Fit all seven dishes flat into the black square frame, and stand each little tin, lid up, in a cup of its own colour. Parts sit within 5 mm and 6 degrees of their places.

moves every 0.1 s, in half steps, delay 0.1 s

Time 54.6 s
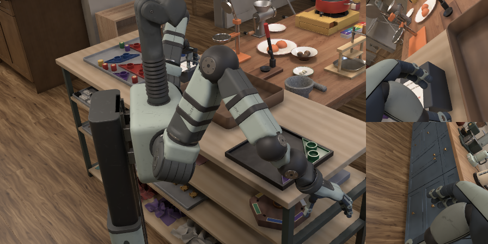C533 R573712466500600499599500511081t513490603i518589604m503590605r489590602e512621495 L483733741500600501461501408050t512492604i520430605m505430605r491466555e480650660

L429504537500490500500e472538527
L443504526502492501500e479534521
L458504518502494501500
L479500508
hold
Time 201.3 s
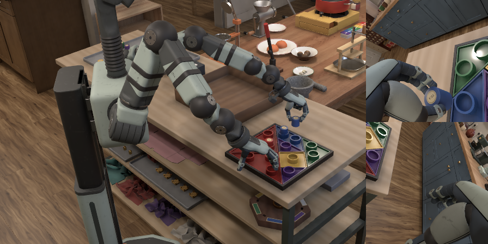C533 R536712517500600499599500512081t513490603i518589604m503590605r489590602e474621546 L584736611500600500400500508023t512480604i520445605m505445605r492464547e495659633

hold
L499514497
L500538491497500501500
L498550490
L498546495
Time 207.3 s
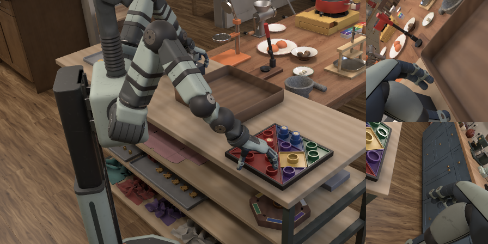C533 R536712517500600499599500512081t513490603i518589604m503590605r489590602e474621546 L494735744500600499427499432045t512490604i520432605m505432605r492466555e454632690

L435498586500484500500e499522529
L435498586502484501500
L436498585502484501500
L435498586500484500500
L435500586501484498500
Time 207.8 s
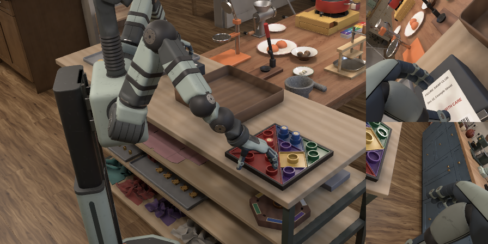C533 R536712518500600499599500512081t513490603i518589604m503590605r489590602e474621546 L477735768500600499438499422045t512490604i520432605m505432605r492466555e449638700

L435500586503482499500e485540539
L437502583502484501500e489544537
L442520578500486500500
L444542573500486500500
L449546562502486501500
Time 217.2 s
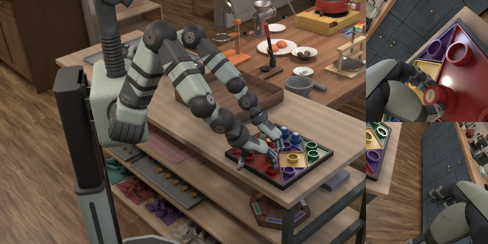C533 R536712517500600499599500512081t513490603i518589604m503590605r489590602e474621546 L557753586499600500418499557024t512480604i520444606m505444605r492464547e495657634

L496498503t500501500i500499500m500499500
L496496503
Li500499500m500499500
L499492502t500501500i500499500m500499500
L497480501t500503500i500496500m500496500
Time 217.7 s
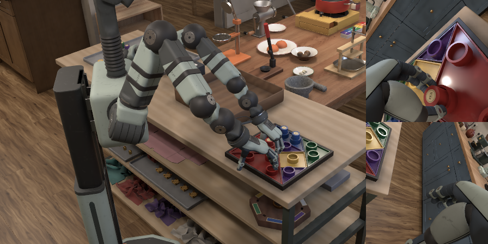C533 R536712517500600499599500512081t513490603i518589604m503590605r489590602e474621546 L557752586499600500418499557028t512482605i520442606m505441605r492464547e495657634

L496468505500498500500t500508500i500491500m500492500r500501503
L493466528500494500500t500508500i500490500m500491500r500502505
L489466555500488500500t501505500i500493500r500502506
L484476582500482500500r500501505
L482484600500478500500r500500504
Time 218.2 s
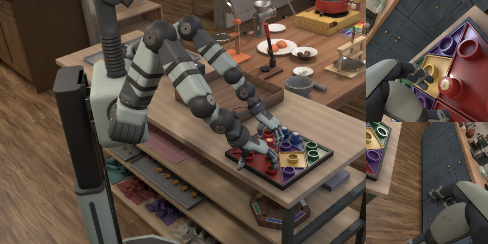C533 R536712517500600499599500512081t513490603i518589604m503590605r489590602e474621546 L555744599499600500412499548045t513489605i520432606m505432605r492466554e491648640

L478488607500474500500
L477488607500474500500
L475488606500476500500i500501500e477476565
L473488605500476500500
L471488604500474500500
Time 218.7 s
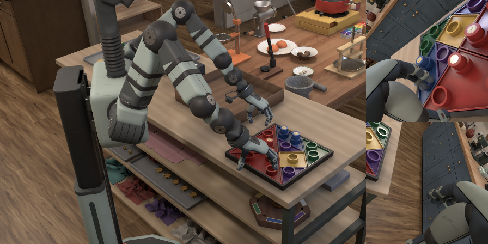C533 R536712517500600499599500512081t513490603i518589604m503590605r489590602e474621546 L549741628500600500403500525045t513490605i520432606m505432605r492466555e485640657

L469488603500474500500
L468490602499476502500
L467490604499476502500
L468492602502474501500
L466494601502474501500
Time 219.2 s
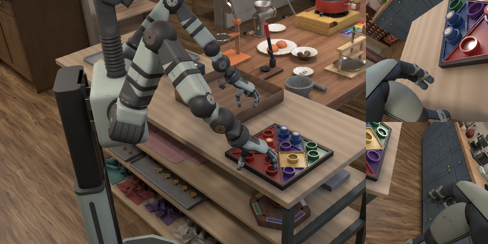C533 R536712517500600499599500512081t513490603i518589604m503590605r489590602e474621546 L541739656499600500400499501045t513490605i520432606m505432605r492466555e475635671

L463496602500474500500
L460496600500474500500
L458494600500474500500
L458494600500474500500
L457496597502474501500
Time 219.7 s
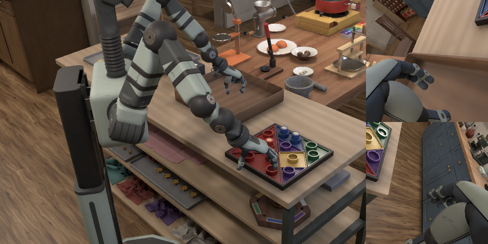C533 R536712517500600499599500512081t513490603i518589604m503590605r489590602e474621546 L531737682500600499402500479045t513490605i520432606m505432605r492466555e463634685

L455496596502474501500
L454494598500474500500
L452494597500474500500
L451494596502474501500e455506533
L450494593502474501500e456508530
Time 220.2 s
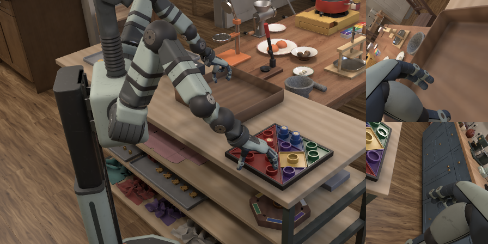C533 R536712518500600499599500512081t513490603i518589604m503590605r489590602e474621546 L518736711499600499411499453045t513490605i520432606m505432605r492466555e451634694

L448496593500474500500e471500513
L445496593500474500500e494490490
L443494593502474501500e512486479
L443496588502474501500e523490480
L442496587500474500500e529498485
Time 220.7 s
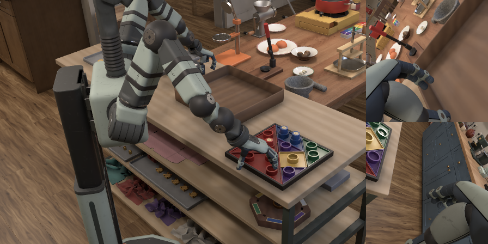C533 R536712518500600499599500512081t513490603i518589604m503590605r489590602e474621546 L504735734499600499424499435045t513490605i520432606m505432605r492466555e449632693

L438494590501474498500e532504489
L436494589503474499500e521512503
L437498587502474501500e513518515
L435500586500474500500e507524521
L434498585500474500500e495524529
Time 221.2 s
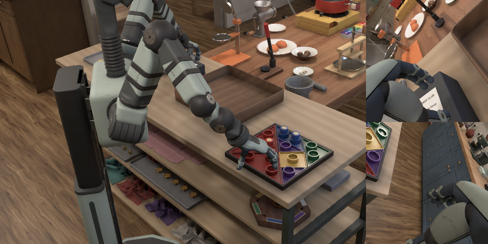C533 R536712518500600499599500512081t513490603i518589604m503590605r489590602e474621546 L486734761500600500444500417045t513490605i520432606m505432605r492466555e453636695

L434498581500474500500
L428500583500474500500
L430504579502474501500
L431508577502474501500
L430518575500476500500
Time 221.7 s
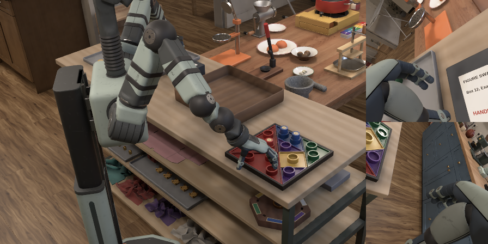C533 R536712518500600499599500512081t513490603i518589604m503590605r489590602e474621546 L470735782500600500464500407045t513490605i520432606m505432605r492466555e447644705

L427526576501476498500
L427530576503474499500
L429530572502476501500
L434526561502478501500
L444520551502482501500
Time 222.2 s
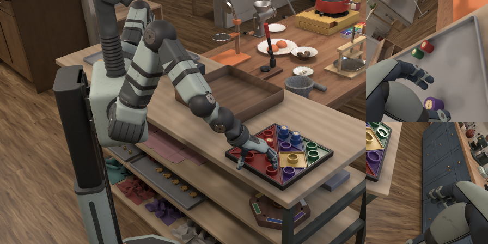C533 R536712518500600499599500512081t513490603i518589604m503590605r489590602e474621546 L451743802500600500485500401045t513490605i520432606m505432605r492466555e439660716

L461520534502488501500
L475522519501492498500
L488512507
hold
L499496497502500501500
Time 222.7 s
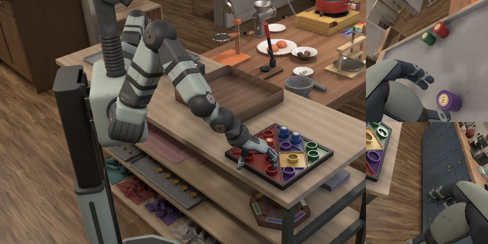C533 R536712518500600499599500512081t513490603i518589604m503590605r489590602e475621545 L445748808500600500492500400045t513490605i520432606m505432605r492466555e436668719

hold
L499500497t500498500i500502500m500502500
L500514496t500495500i500506500m500505500
L498528495502500501500
L498528495t500495500i500506500m500505500
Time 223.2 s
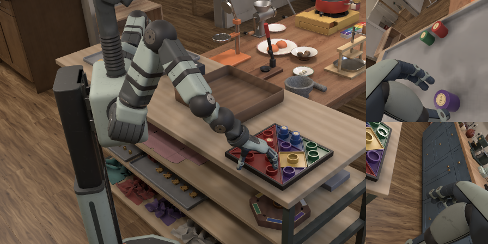C533 R536712518500600499599500512081t513490603i518589604m503590605r489590602e475621546 L445752807499600501492501400036t513486605i520437606m505436605r492466555e436670719

L500520496t500496500i500507499m500505500
L497510496t500496500i500507500m500505500
L497504496t500496500i500506500m500505500
L499502497t500496500i499505500m500505500
Lt499500500i499501500m500505500
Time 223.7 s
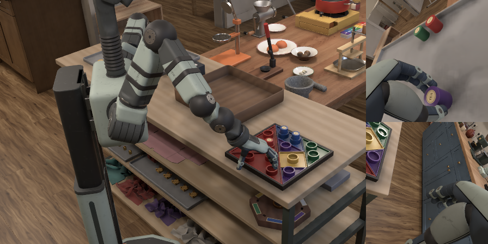C533 R536712518500600499599500512081t513490603i518589604m503590605r489590602e475621545 L445755807499600501492501400026t513482605i520444606m505443605r492466555e436672720

Lt500498500i499503500m500501500
L497496496t500492499i499505499m500502499
L497490496t501486497i499508498m500503498r500500497
L499482497t501483496i499509497m500506498
L499470497
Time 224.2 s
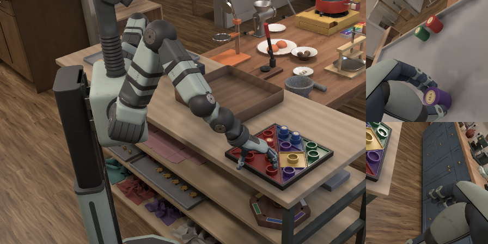C533 R536712518500600499599500512081t513490603i518589604m503590605r489590602e475621546 L445753807499600501492501400024t512481605i520445606m505444605r492466553e437671720

L500458496t502484496i499510497m500507498r500500498
L510446485500504500500r500500498
L523442471500508500500r500500498
L543450448500514500500
L558462428500520500500r500500498
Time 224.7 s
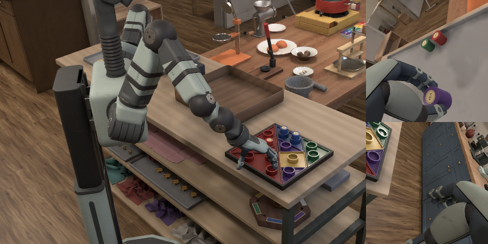C533 R536712518500600499599500512081t513490603i518589604m503590605r489590602e475621545 L451741801500600501486501401023t512481605i521446606m505444605r492466550e440657715

L563464422500522500500
L564464420498522499500
L562466419498522499500r500499498
L563472417500522500500
L564482415500522500500
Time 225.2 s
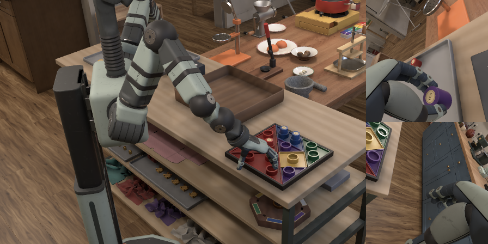C533 R536712518500600499599500512081t513490603i518589604m503590605r489590602e474621546 L470732777500600502464501407023t512481605i521446606m505444605r492465548e448641702

L564494415498524499500
L565498414498524499500r499499499
L562498415499522502500
L561498412500522500500e519476461
L559498411500524500500
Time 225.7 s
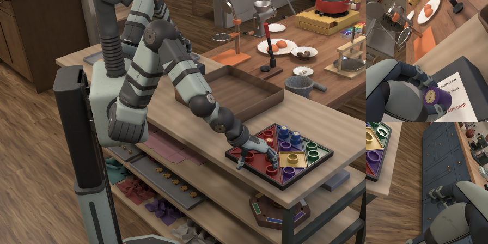C533 R536712518500600499599500512081t513490603i518589604m503590605r489590602e474621546 L486732756500600501447501415023t512481605i521446606m505444605r491464547e454633691

L559496411498524499500
L561498412498524499500
L559500411500524500500
L557502410500522500500
L558502408498522499500
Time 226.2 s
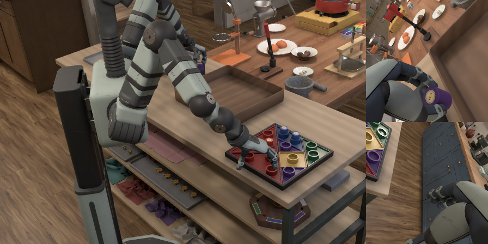C533 R536712518500600499599500512081t513490603i518589604m503590605r489590602e474621546 L503732732500600501429500429023t512481605i521446606m505444605r491464546e461629680

L557502410498524499500
L556502409500524500500
L555502411500522500500
L554502408498522499500
L553502410498522499500t503484496
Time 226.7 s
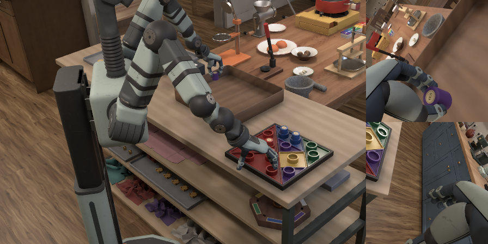C533 R536712517500600499599500512081t513490603i518589604m503590605r489590602e474621546 L518734707500600500416500446023t512481605i521446606m505444605r491464546e468628668

L554502408500524500500
L551502409501524498500
L552502407501524498500
L552502407500522500500
L550502407498522499500
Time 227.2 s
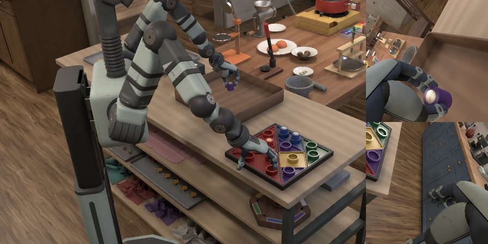C533 R536712517500600499599500512081t513490603i518589604m503590605r489590602e474621546 L533735682500600501406500466023t514481605i521445606m505445605r491464546e474629655

L548502406498524499500
L548502408500524500500
L548502408500522500500
L548504408498522499500
L546504407498524499500e519520474
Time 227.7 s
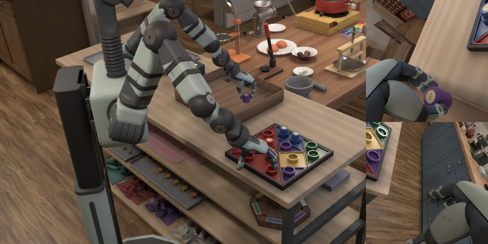C533 R536712517500600499599500512081t513490603i518589604m503590605r489590602e474621546 L548736654500600500401500490023t514481605i521445606m505445605r491464546e479633643

L547504405500524500500e520522483
L546504407501522498500e524524492
L544506406499522497500e526528493
L543508408498522499500e528534494
L541508407500524500500e529540490
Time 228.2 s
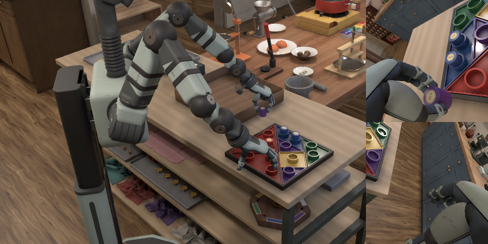C533 R536712517500600499599500512081t513490603i518589604m503590605r489590602e474621546 L560739630500600500400500509023t514481605i521445606m505445605r491464546e485640640

L542508405500524500500e532544489
L542508405498522499500e534548485
L540510410499520497500e533554483
L533516420501520498500t500484496e530558484
L525522436500516500500e527558486
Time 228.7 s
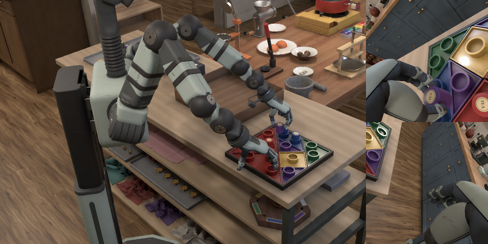C533 R536713517500600499599500512081t513490603i518589604m503590605r489590602e474621546 L572743603499600501405499531023t513481605i521445606m505445605r491464546e493653635

L514526462e522548495
L505530485498504499500e518538500
L501520498e511524501
Le504512500
hold
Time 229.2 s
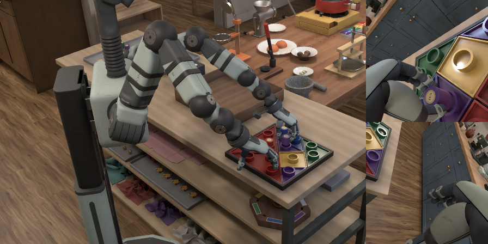C533 R536712517500600499599500512081t513490603i518589604m503590605r489590602e474621546 L574748599499600500406500534023t513481605i521446606m505444605r491464546e496660635

hold
hold
hold
L498500504
L498504504499500502500
L498508504
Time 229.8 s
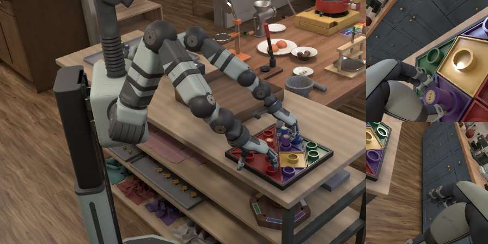C533 R536712517500600499599500512081t513490603i518589604m503590605r489590602e474621546 L574749599499600500406499534023t513481605i521446606m505444605r491464546e497661635

L496508503499500502500
L497508501
L497510501
L497510501
L496510503
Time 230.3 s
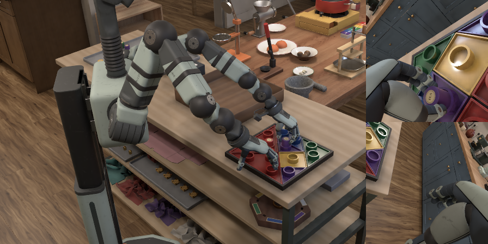C533 R536712517500600499599500512081t513490603i518589604m503590605r489590602e474621546 L574752599498600499406498534023t513481605i521446606m505444605r491464546e497663635

L496508503t502484496
L497504501
hold
hold
Lt502488497i499507498m499505498
L498498504t500496499i500502499m500502499
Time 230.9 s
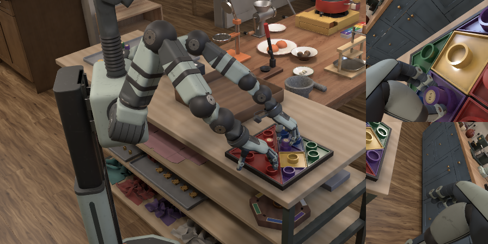C533 R536712517500600499599500512081t513490603i518589604m503590605r489590602e474621546 L574753599498600499406499534023t513481605i521446606m505445605r491464546e498664635

Lt499500500i500499500m500499500
L496496503t500501500
L497494501i500499500m500499500
L497492501i500499500m500499500
L497480501t500502500i500497500m500497500
